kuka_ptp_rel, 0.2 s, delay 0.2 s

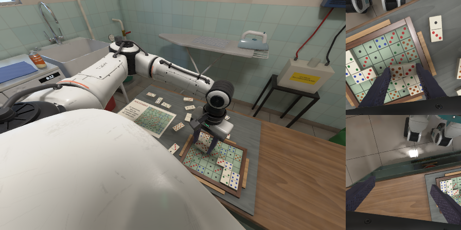R joints 118 52 -89 126 -63 98 -104, 322 -188 271, 0 0 -100, 0 100 0, 128. L joints 87 47 -98 116 84 -83 75, 397 185 65, -1 1 -100, -10 99 1, 58. Torso joints 359. Base. Head 49 46. Camera 123 61 529, 46 52 -72, 75 -66 0

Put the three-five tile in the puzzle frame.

R: PTP_REL {A1 -0.09, A2 0.03, A3 -0.07, A4 0.07, A5 -0.12, A6 -0.09, A7 -0.01}
L: PTP_REL {A1 0.70, A2 -3.77, A3 -1.00, A4 -3.51, A5 0.55, A6 1.08, A7 4.15}
L: GRIP(54.4)
SET_torso({t1 0.8})
